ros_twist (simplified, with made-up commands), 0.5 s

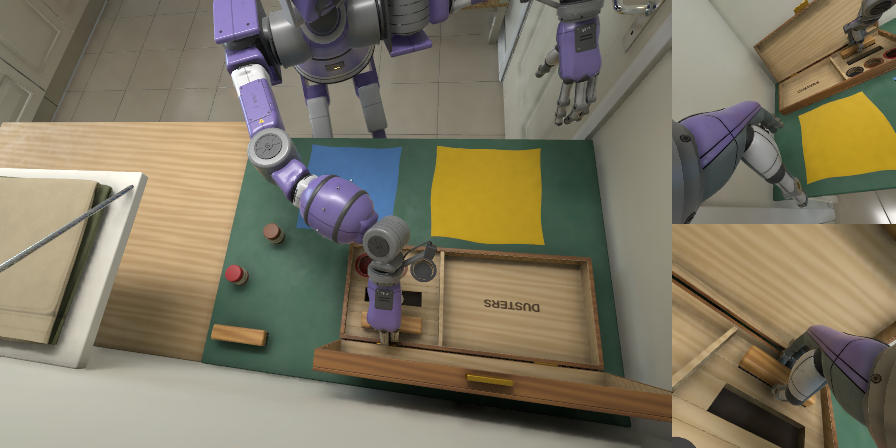R 755 12 43, 12 -5 -99, 95 -27 13, 29, tips 15 26 124, 24 70 125, 6 70 125, -10 43 56. L 400 410 210, 0 0 -100, -100 -1 0, 96, tips 15 12 123, 21 -106 124, 4 -106 125, -13 -107 122. Base. Camera 826 20 838, -37 -11 -92, 15 97 -17

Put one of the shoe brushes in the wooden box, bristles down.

right_twist: {linear: {x: 0.000, y: 0.000, z: 0.006}, angular: {x: 0.00, y: 0.00, z: 0.00}}
right_gripper: {position: 0.035}
right_thumb: {thumb_x: -0.002, thumb_y: -0.044, thumb_z: 0.010}
right_index: {index_x: 0.002, index_y: 0.026, index_z: 0.004}
right_middle: {middle_x: 0.000, middle_y: 0.024, middle_z: 0.006}
right_ring: {ring_x: 0.000, ring_y: -0.003, ring_z: 0.000}
left_twist: {linear: {x: 0.002, y: -0.012, z: 0.000}, angular: {x: 0.00, y: 0.00, z: 0.00}}
left_gripper: {position: 0.096}
left_thumb: {thumb_x: 0.000, thumb_y: 0.000, thumb_z: 0.000}
left_index: {index_x: 0.000, index_y: 0.000, index_z: 0.000}
left_middle: {middle_x: 0.000, middle_y: 0.000, middle_z: 0.000}
left_ring: {ring_x: 0.000, ring_y: 0.000, ring_z: 0.000}
cmd_vel: {linear: {x: 0.000, y: 0.000}, angular: {z: 0.000}}
